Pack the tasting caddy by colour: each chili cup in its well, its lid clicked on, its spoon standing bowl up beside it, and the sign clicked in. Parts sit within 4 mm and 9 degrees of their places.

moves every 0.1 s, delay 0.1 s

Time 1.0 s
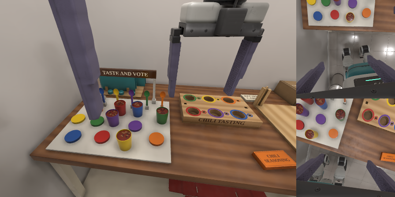C534 R531542315500600500600500505128e591487271 L468526277500600500600500505128e403480246 E497534

hold
R500498500 L500498500
R500492500e500492500 L500492500e500492500
R500485500e500484500 L500485500e500484500
R500478500e500479500 L500479499e500479500
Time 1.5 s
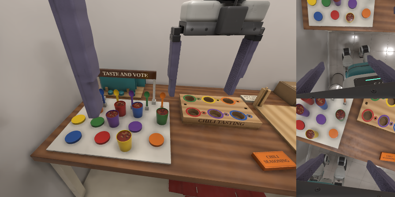C534 R531541315500600500600500505128e591488271 L468525277500600500600500505128e403481246 E497534

R500474500e499478500 L500474500e501478500
R500475500e499478500 L500474500e501478500
R500479500e500479500 L500479500e500479500
R500480500e500479500 L500480500e500479500
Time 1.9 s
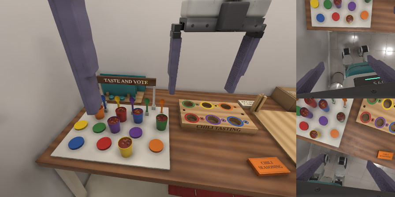C534 R531540315500600500600500505128e590488271 L468524277500600500600500505128e403481246 E497534

R500479500e500479500 L500479500e500479500
R500480500e500479500 L500479500e500479500
R500479500e500479500 L500479500e500479500
R500480500e500480500 L500480500e500479500
